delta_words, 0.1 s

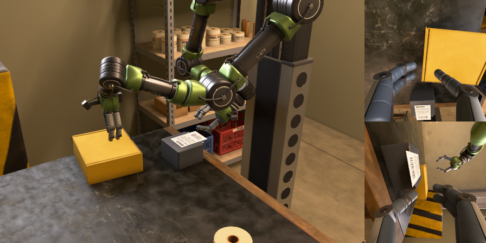R 67 656 1341, -84 9 -54, -7 -100 -5, 30, tips 0 -24 146, 12 23 146, -12 23 147. L -231 585 1117, 0 100 0, -43 0 90, 36, tips 0 27 145, 12 -26 147, -12 -26 146. Base. Camera 1612, 0 44 90, 100 0 0

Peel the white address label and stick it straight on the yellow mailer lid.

R right 12 down 12 near 13 tipnear 1 tipleft 2 close 1t500500500i500500501m500501500 L right 0 open 1t500500500i500500500m500500500
